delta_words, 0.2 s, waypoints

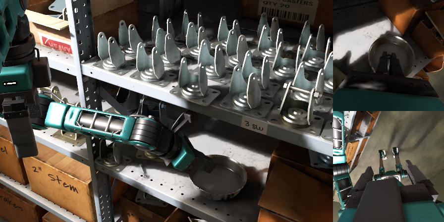R -215 336 463, 0 100 0, 23 0 -97, 94. L 109 618 699, 73 64 24, 31 1 -95, 12. Camera 684, 0 55 84, 100 -1 0

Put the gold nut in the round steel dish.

L right 1 down 8 tipleft 1 close 4
